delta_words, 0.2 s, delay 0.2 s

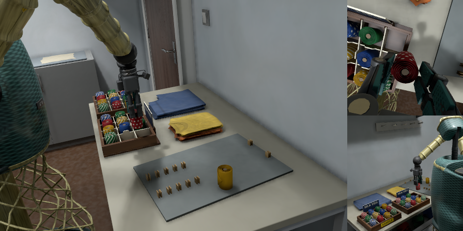R -197 452 1095, 1 100 -1, 29 -1 -96, 48. Base. Camera 630, -4 41 91, 100 9 0

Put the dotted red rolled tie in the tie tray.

R left 48 down 11 away 26 tipaway 0 close 4 B500500500
